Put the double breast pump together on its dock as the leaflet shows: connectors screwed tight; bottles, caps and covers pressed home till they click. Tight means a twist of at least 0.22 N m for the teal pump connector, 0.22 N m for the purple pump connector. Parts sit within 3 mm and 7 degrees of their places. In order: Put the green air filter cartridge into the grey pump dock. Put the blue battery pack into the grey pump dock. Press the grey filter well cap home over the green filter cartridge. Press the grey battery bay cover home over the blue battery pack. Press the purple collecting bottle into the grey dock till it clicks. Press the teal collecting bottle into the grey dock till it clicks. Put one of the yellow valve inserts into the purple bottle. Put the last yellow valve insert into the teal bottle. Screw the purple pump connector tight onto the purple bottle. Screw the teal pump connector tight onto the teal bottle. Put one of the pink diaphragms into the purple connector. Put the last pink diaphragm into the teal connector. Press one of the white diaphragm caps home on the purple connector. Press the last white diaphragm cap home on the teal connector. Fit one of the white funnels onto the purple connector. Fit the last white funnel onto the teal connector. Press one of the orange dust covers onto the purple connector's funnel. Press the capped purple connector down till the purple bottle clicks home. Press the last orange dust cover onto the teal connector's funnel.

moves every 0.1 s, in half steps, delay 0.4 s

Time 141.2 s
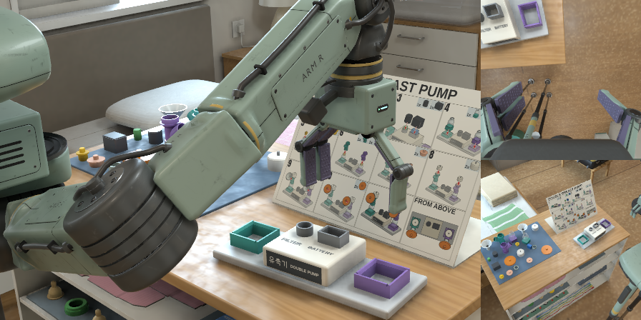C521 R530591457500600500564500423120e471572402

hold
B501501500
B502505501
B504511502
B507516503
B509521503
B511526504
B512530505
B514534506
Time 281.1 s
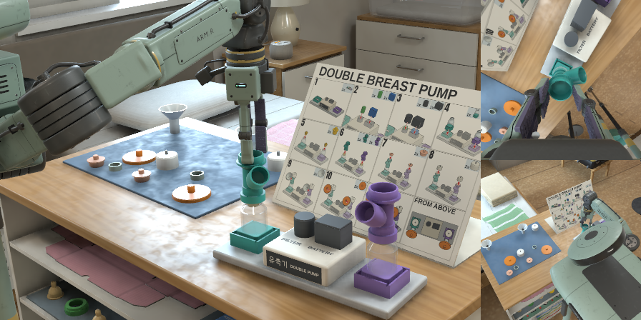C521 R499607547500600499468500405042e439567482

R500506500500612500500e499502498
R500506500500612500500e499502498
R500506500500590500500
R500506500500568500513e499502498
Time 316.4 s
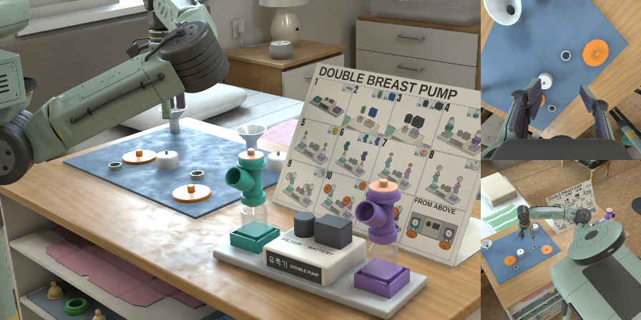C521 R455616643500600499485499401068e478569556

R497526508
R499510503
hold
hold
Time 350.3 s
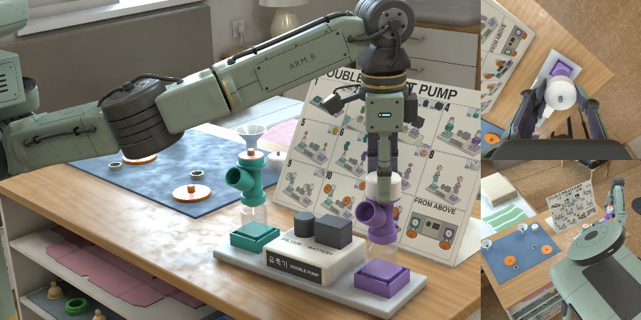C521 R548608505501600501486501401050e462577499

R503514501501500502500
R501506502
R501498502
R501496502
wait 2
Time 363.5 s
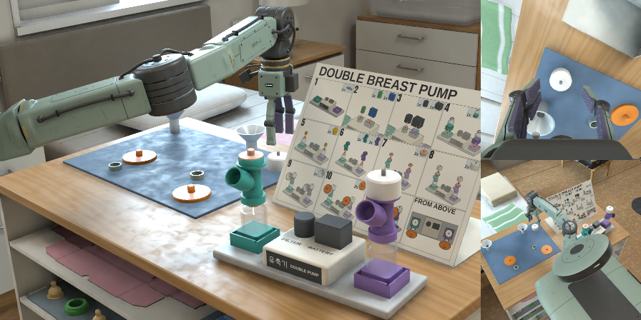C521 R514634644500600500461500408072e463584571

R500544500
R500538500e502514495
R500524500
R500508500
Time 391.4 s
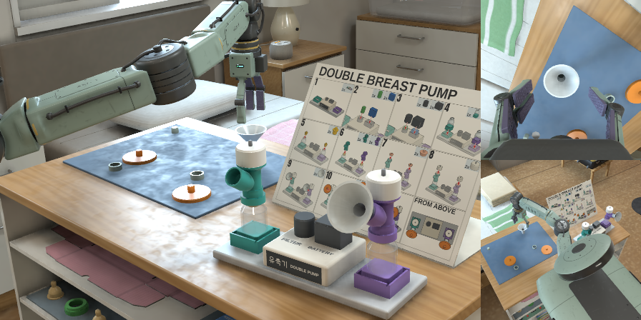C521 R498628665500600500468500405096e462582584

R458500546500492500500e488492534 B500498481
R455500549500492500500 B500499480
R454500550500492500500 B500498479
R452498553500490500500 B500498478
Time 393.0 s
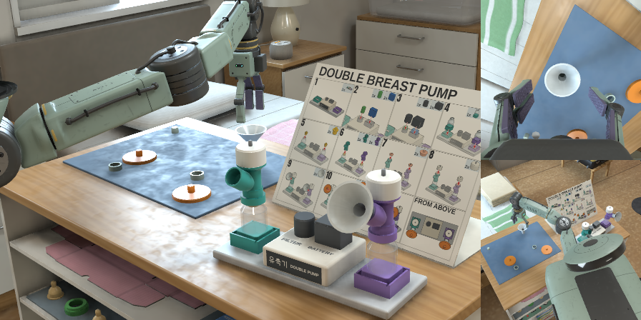C521 R498627665500600500469500405096e468582582

R448500558501490501500 B501498476
R449500557501490498500 B500498476
R449500556501490498500 B500498476
R451500553500490500500 B500498477
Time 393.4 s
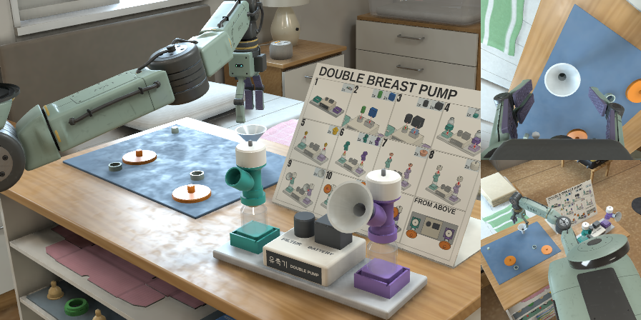C521 R498627666500600499469499405096e468582582

R453500552500492500500 B501498478
R454502553500492500500 B501498479
R455500549500492500500e471496543 B500498479
R455500547500492500500e471494538 B500499480
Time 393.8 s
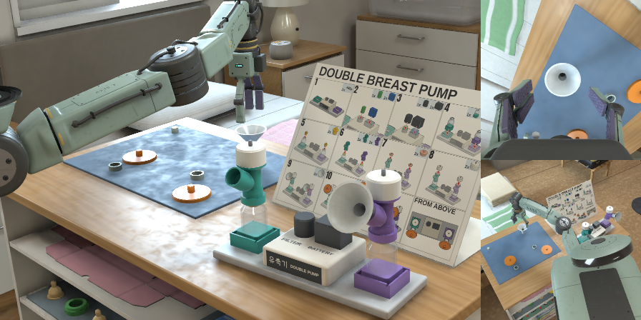C521 R498627666500600500469500405096e468582582

R458498544501492498500 B500499481
R463500543500492500500 B500499483
R467500538500494500500 B500498484
R466500536500494500500 B500498485
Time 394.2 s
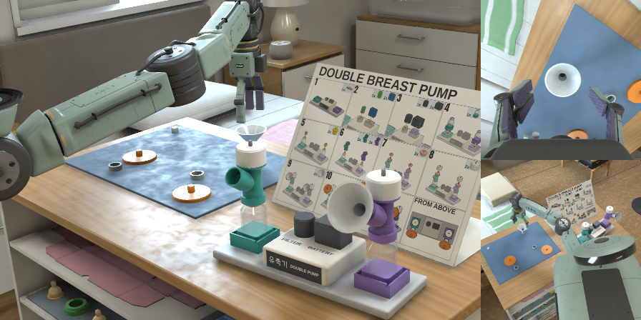C521 R498628666500600499469499405096e466583583

R472500532500494500500 B500499486
R472500532500494500500 B500499487
R475500527 B501499489
R478500522500496500500 B501499490
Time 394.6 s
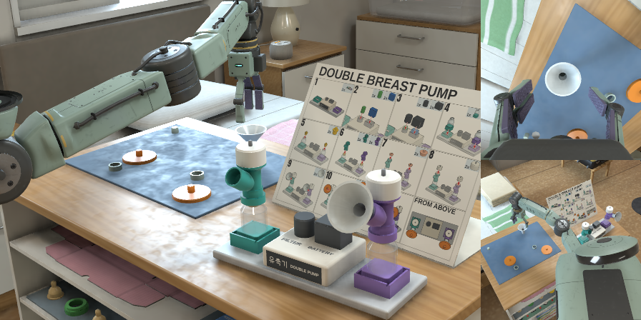C521 R498627666500600499469500405096e464583584

R482500520 B500499491
R486500518501498498500 B500499493
R488500514501498498500 B500500495
R494500508500498500500 B500500496
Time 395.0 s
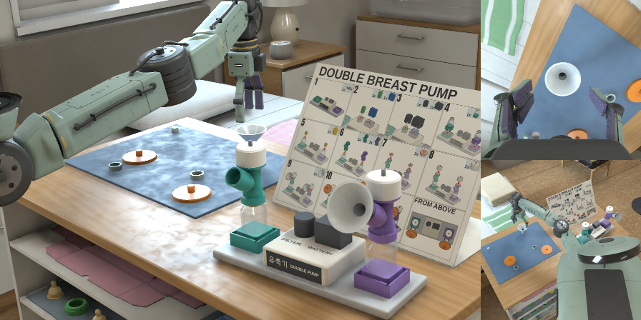C521 R498627666500600499469499405096e462583585

R495502506
hold
hold
hold
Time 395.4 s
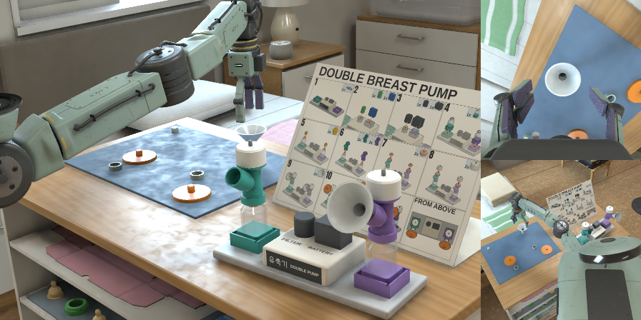C521 R498627666501600500469500405096e461583585

hold
R503516495
R507532490502500501500
R509540491
R505536496
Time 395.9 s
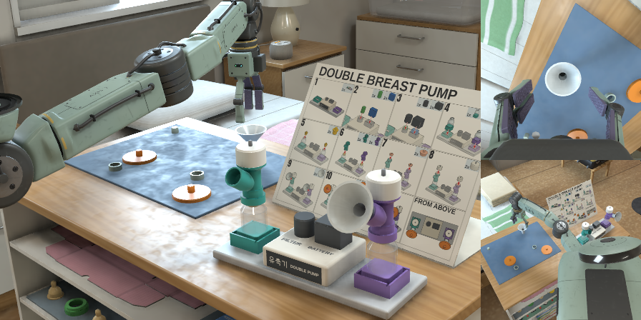C521 R497628666500600499469499405096e460584586

R500534500
R500530500
R500518500
hold
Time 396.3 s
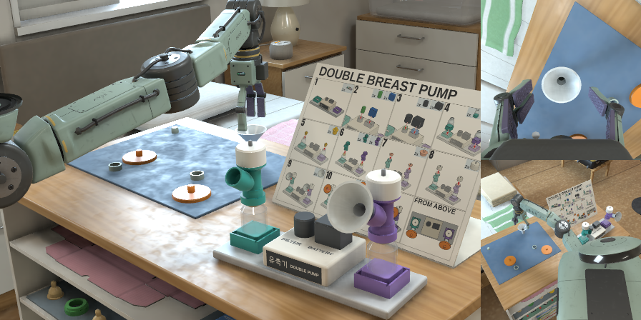C521 R499633665500600500469500405096e464586582

R500500500
R500500500500500500468
hold
hold
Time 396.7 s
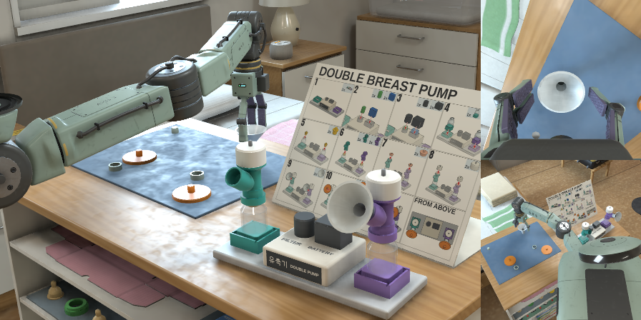C521 R499639665500600500469500405096e465590581

hold
hold
hold
hold
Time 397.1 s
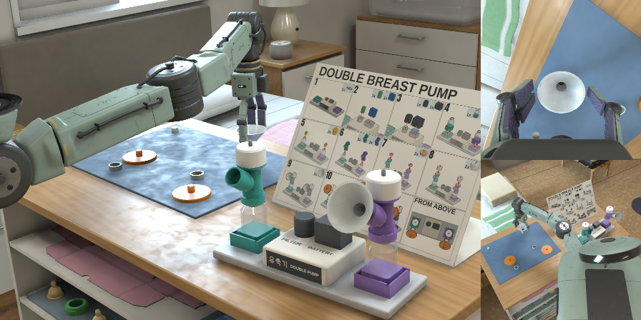C521 R499639665500600500469500405089e465590581

hold
hold
hold
R499470497
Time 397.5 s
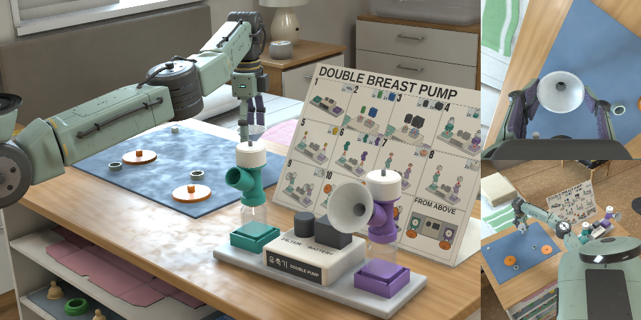C521 R499639665500600500469500405073e465590581

R497440492
R484418474505500496500e521452450
R473414452511498492500
R465418433514498489500
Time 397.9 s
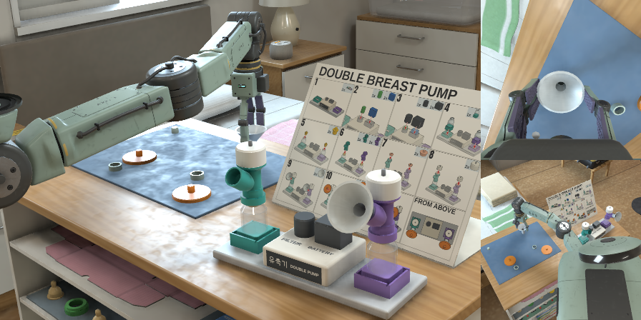C521 R499639665500600500469500405073e465590581

R459424425514498489500
R458428425513498488500e527456390
R459430425512498490500e515458400
R460436419513498491500e511466395
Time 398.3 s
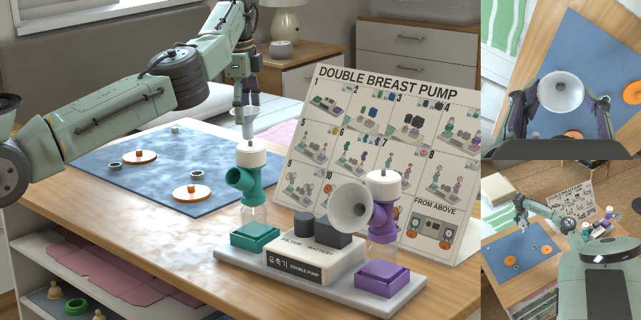C521 R496624659504600504470505405073e470581571

R462446411514498489500e507476389
R469460401514498489500e503486380
R473474394514498487500e498498371
R479488391513498488500e494512371
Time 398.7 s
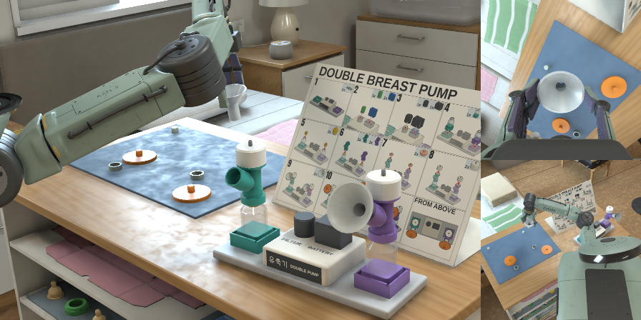C521 R487608643514598515472519406073e477572547

R482496390513498488500e488524370
R485500389513498488500e480534373
R484500386513498488500e472542371
R483500388513498488500e463550375
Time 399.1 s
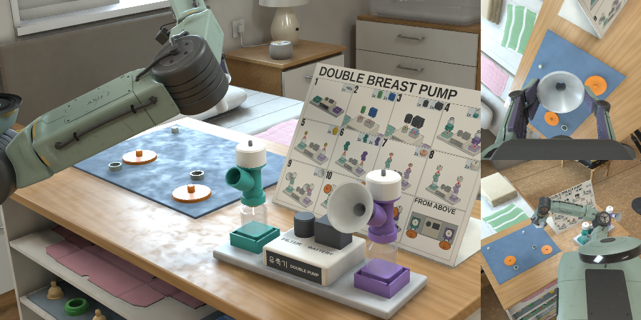C521 R480599623523594527476532408073e477569521

R484500391513498488500e455562381
R483500388513498488500e444572381
R485498389513498488500e436584389
R486500387513498488500e423594396
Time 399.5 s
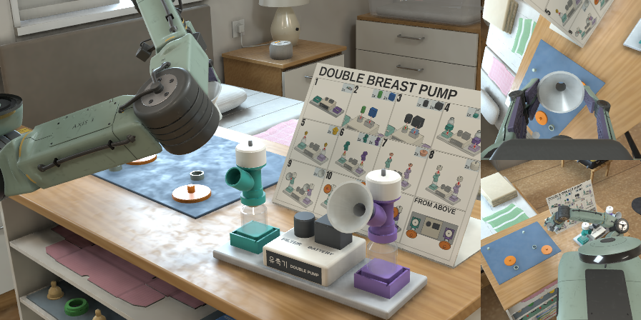C521 R476598600531588537481543412073e473575494

R488502386515498488500e411606405
R493502386515500488500
R501504388513500488500
R510506388513498488500
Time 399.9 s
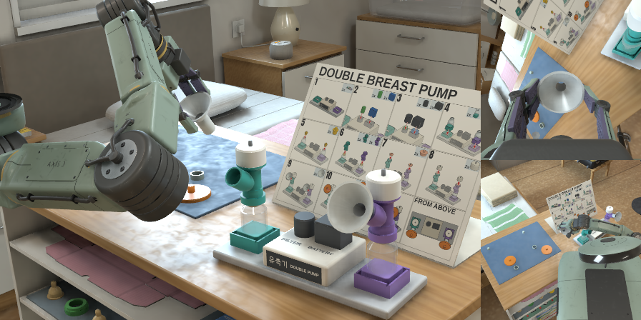C521 R473598576539580546488554417073e462590469

R519510388514498487500
R526514392514500485500
R529516400514500485500
R531520430510500489500e448582523
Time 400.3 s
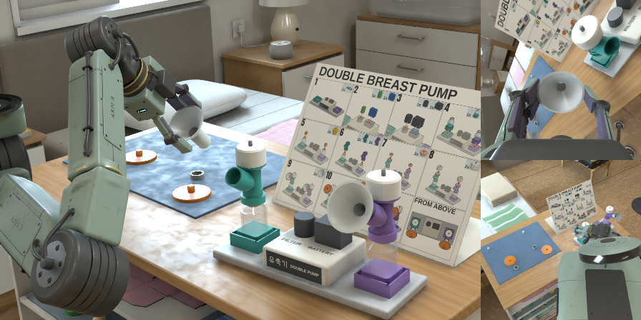C521 R471598553546571554494563423073e442615451

R532524460
R520518483501500498500
hold
R501500498
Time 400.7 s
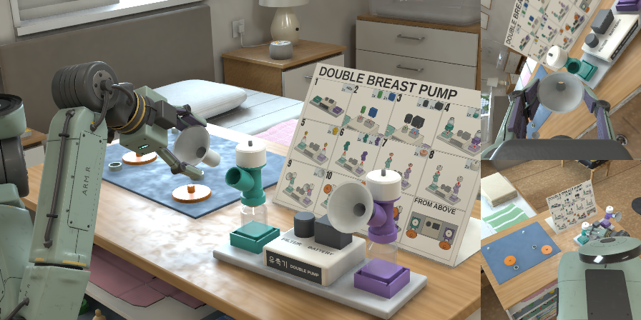C521 R476601530552559562502572430073e424643452

hold
hold
hold
hold
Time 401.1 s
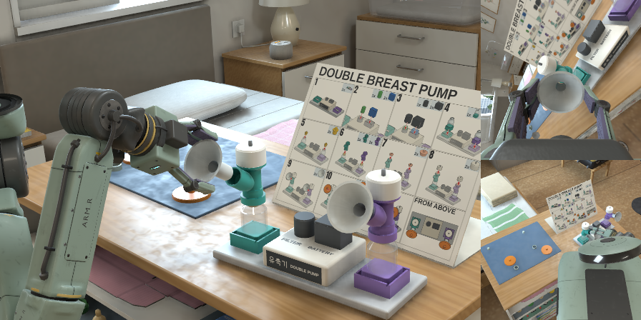C521 R480604525553556564504573432073e420650455

R508508506
R515516514
R517518520
R515516519
R515518519
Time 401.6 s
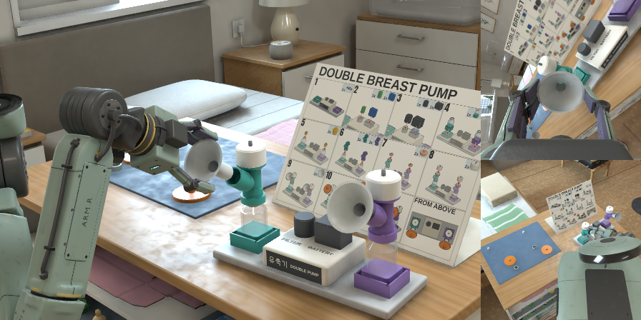C521 R480604525553556564504573432073e420650455

R516518517
R511510510
R503502504
hold
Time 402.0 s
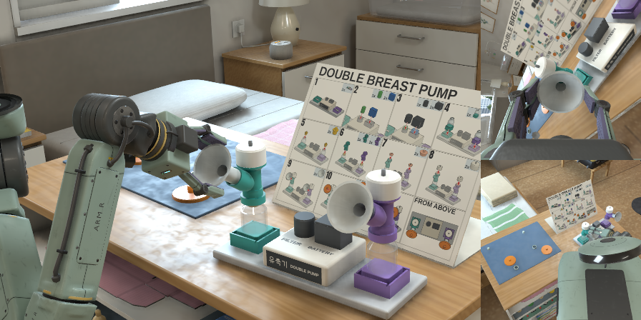C521 R484608529553556564504573432073e422653457

hold
R500500500501500498517
hold
hold
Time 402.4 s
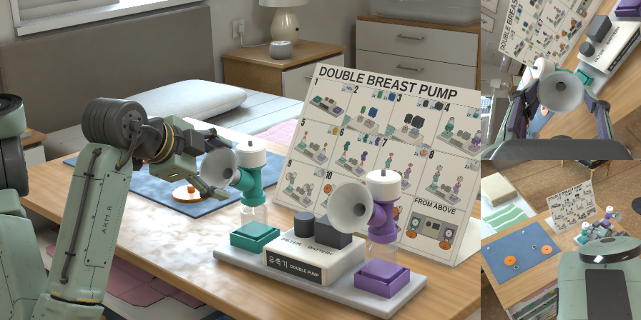C521 R485610531553556564504573432073e423654459

hold
hold
hold
hold
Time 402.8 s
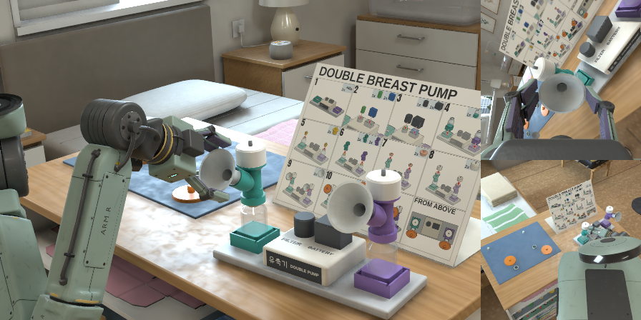C521 R485610531553556564505573432084e423655459

hold
R485484481
R467466463499500502500
R454448463495500504500
R451446486491500509496
R458462526484500514500e524394454
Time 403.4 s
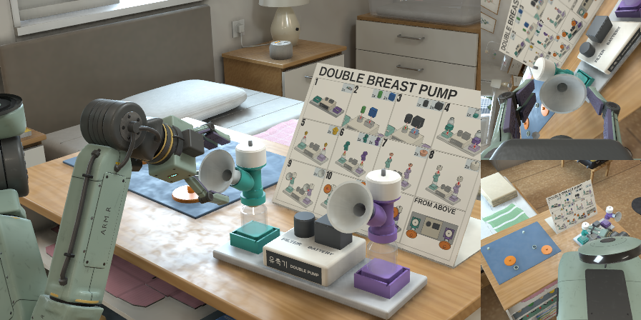C521 R485610531553556564505573432090e423655459

R467484564477500519492e549376465
R472498591473498522500e574358486
R470500604472498524496
R466502606472500524500
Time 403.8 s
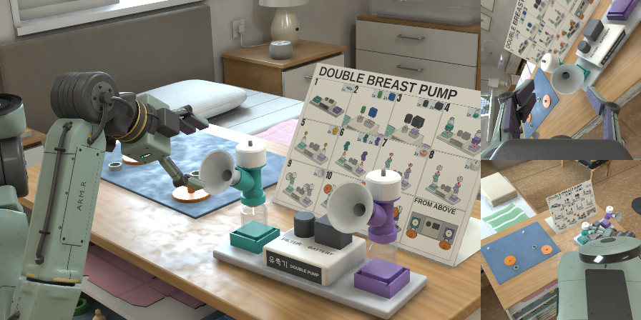C521 R476600525551561561501570429088e421644452

R467502604473500522496
R466502606476500521500
R467502609478498520496
R467500609482498518500e569382607
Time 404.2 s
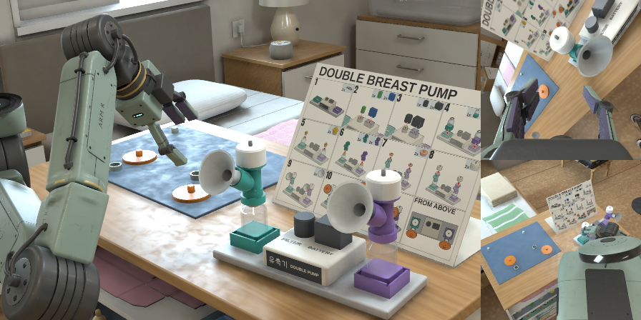C521 R469599545539579547491554416078e436614448

R468500607483500516495e556396614
R466500606483500516500e552412627
R467500609484498514495e560448643
R467500609486498513500e555470647
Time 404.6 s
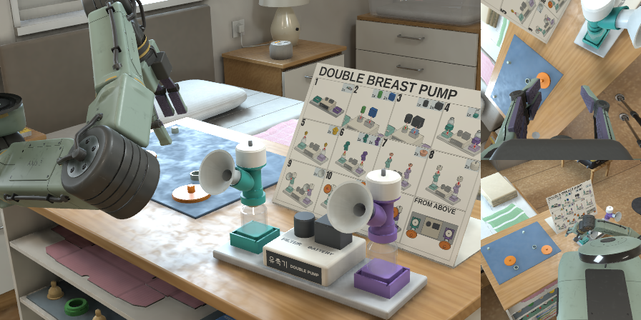C521 R462599567526592531484535408071e455583464

R469500610486500513496e549490651
R467500609490500511500e532492644
R468502607491500509496e519498635
R468502607492500507500e505494631
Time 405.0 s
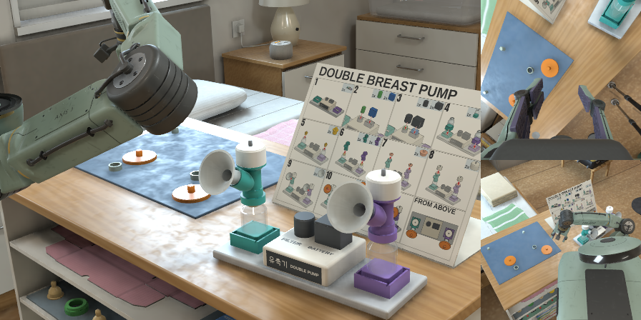C521 R455599590516597518481521404062e467564491

R470504608492500507495e491492623
R469512610494500508500e483494617
R469524605495498506495
R472542598495498504500
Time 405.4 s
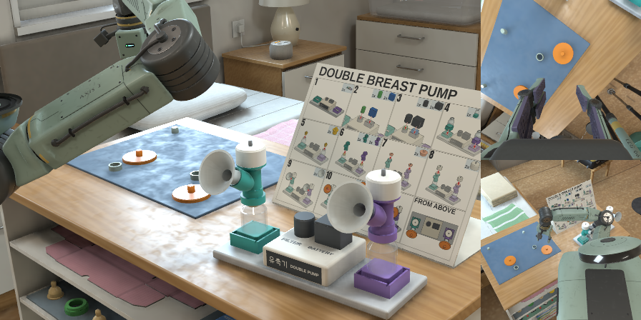C521 R448599613508599509479510403055e474562522

R473556592498500504496
R476568587498500504500
R477576585498500504496e481538578
R479578581e478538570
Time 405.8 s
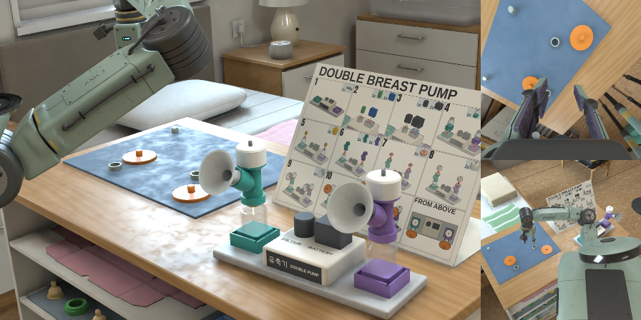C521 R441603635503600502480503402047e471561548

R480576579502500501495e475538566
R482578571
R484574562
R489566544
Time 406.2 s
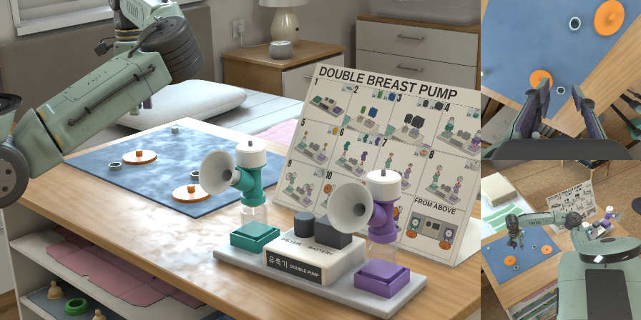C521 R436617653500600499479499402039e467568568

R493554528
R499532511
hold
hold
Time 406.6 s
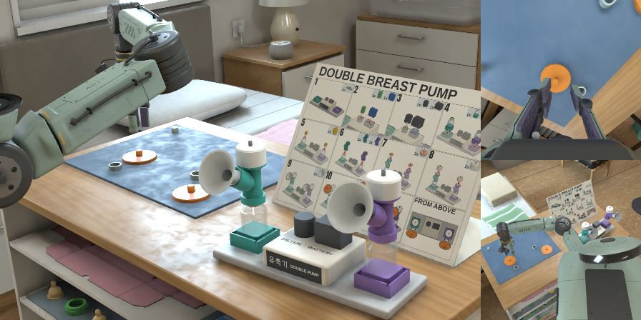C521 R432632668500600499479499402035e461576582

hold
hold
hold
hold
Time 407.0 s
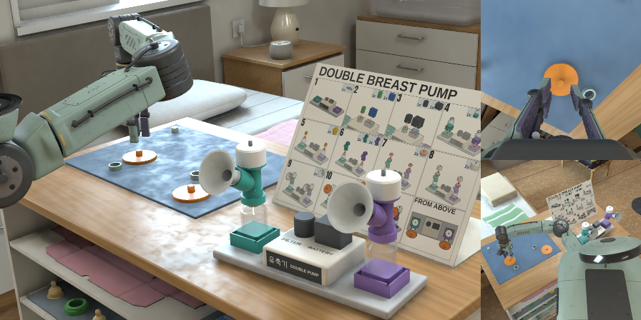C521 R431638670500600500479500402035e460580585

R499516502
R497530501500498500500
R497536501e503510499
R500532500
R500530500
R500528500
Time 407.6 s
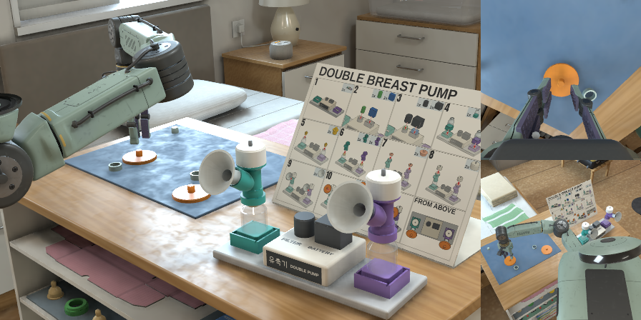C521 R431640670500600500479500402035e461581585

R500518500
hold
hold
R500500500500500500490
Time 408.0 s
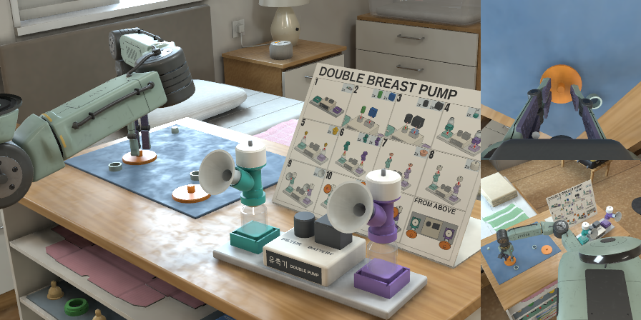C521 R431647670500600500480500402035e461584585

R500500500500500500472
hold
hold
hold
hold
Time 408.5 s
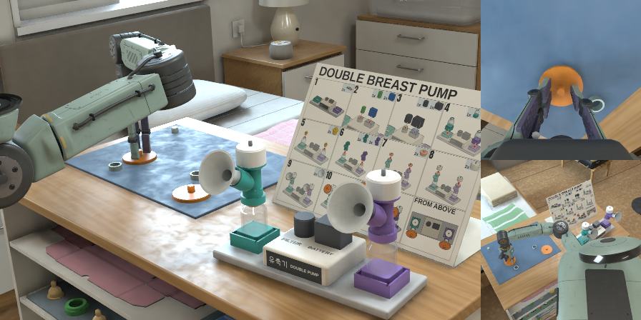C521 R431648670500600500480500402035e461585585

hold
hold
hold
hold
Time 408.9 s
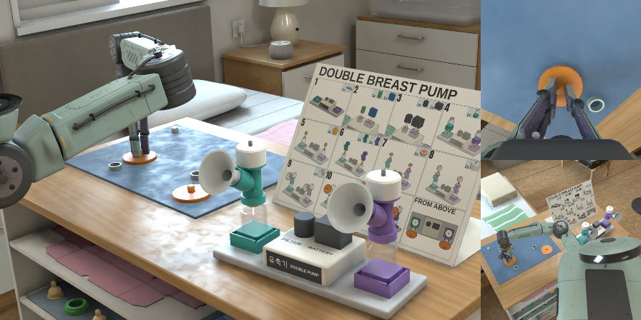C521 R431648670500600500480500402015e461585585

hold
hold
R505470491
R510440480
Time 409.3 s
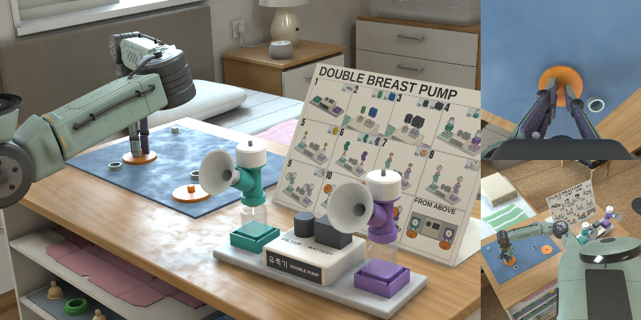C521 R431648670500600500480500402014e461585585

R521420459507500495500e524448449
R530420441512500490500e532436424
R535418426514500487500e536444411
R535420423513500488500e539476414
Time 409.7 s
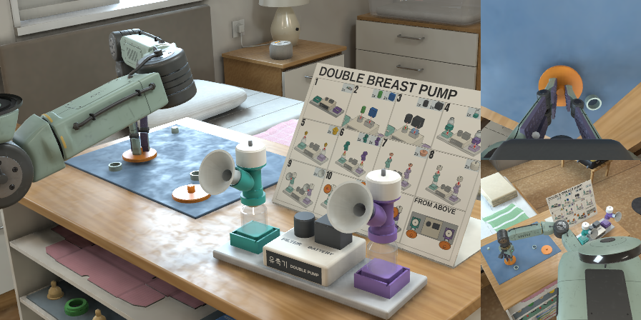C521 R431644669500600500480500402014e462584584

R536422424513500488500e535482414
R539422423511500488500e526472410
R539422423511500488500e511450404
R537422422510500489500e504448399
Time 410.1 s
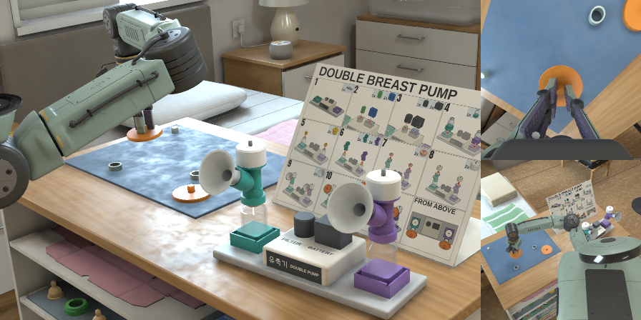C521 R438627656508599509481511402014e468573570

R537422422510502489500e502460400
R537422422513502488500e501474402
R539428419513500488500e500486399
R542436414513500488500
